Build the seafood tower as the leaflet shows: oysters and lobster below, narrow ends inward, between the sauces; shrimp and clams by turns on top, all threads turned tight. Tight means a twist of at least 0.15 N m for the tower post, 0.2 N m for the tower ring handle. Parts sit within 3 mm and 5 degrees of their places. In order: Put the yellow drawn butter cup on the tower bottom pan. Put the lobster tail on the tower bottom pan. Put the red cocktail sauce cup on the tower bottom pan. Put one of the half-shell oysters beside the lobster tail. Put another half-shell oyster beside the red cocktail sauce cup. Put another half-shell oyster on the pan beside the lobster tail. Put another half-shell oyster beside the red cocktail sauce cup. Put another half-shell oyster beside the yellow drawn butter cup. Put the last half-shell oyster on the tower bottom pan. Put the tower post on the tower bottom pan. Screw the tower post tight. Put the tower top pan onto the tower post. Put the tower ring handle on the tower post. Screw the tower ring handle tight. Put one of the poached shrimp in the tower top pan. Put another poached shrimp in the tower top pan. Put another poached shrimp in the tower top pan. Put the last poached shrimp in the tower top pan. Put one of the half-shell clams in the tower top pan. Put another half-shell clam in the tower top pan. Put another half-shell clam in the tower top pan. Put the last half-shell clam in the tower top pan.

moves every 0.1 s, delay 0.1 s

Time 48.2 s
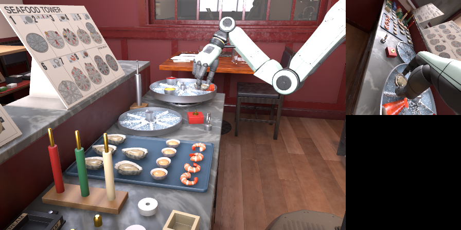C521 R532576536486599510434498425026t520524649i519586650m508552578r487550570e612567510

R500500500
hold
hold
R500502499
R500506499
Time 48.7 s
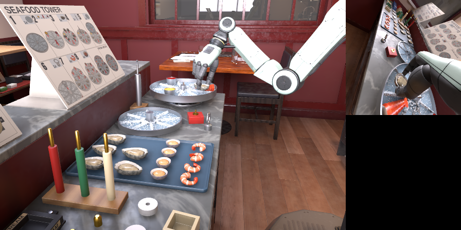C521 R532577536486598510434498425026t520524649i519586650m508552578r487550570e612567510

R500509500
R501511500
R501509499
R500505499t500505499i501494499m500501500r500501500
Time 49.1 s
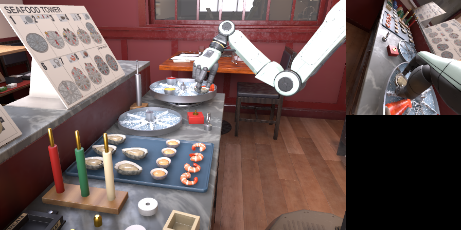C521 R533581536486599510434498425026t520524649i519586650m508552578r487550570e613568509

R500502500t500502500i500498500
Rt500499500i500501500m500499500r500499500
Rm500499500r500499500
Rt500499500i500501500
